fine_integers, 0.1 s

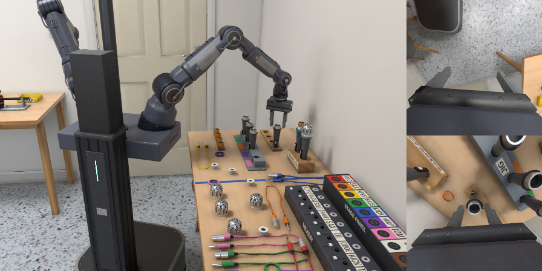R 326 -650 128, 0 0 -100, 25 97 0, 50. L 337 427 288, 0 0 -100, 0 100 0, 110. Base. Camera -1307 -731 734, 89 24 -38, 27 -96 0
32645,-65039,12797,-3894,-31159,-69,4962,33738,42651,28771,1,-31395,7,11000,0,0,0

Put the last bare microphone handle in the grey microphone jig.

32677,-65040,12433,-3905,-31172,-59,4962,33715,42663,28774,1,-31406,15,11000,-13,-6,2
